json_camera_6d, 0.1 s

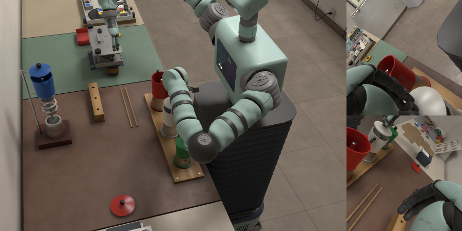R -250 -304 1597, -4 71 70, 20 70 -69, 34, tips 13 16 105, 17 62 105, 3 63 106. L 1 -67 1452, -4 71 70, 11 70 -70, 8, tips 12 -30 105, 17 -52 105, 4 -49 104. Base. Camera 1177, 4 -71 -70
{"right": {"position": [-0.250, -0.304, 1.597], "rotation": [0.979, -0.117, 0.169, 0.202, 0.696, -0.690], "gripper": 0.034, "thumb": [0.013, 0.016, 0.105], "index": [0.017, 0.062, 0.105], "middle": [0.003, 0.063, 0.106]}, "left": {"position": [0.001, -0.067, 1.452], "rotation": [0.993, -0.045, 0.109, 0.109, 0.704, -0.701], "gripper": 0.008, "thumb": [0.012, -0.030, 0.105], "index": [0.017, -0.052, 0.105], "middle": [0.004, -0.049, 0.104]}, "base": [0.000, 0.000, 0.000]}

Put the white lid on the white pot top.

{"right": {"position": [-0.250, -0.305, 1.597], "rotation": [0.979, -0.117, 0.169, 0.202, 0.696, -0.689], "gripper": 0.034, "thumb": [0.013, 0.016, 0.105], "index": [0.017, 0.063, 0.105], "middle": [0.003, 0.063, 0.106]}, "left": {"position": [0.000, -0.065, 1.454], "rotation": [0.993, -0.047, 0.107, 0.109, 0.707, -0.699], "gripper": 0.000, "thumb": [0.014, -0.043, 0.100], "index": [0.017, -0.042, 0.102], "middle": [0.004, -0.046, 0.103]}, "base": [0.000, 0.000, 0.000]}
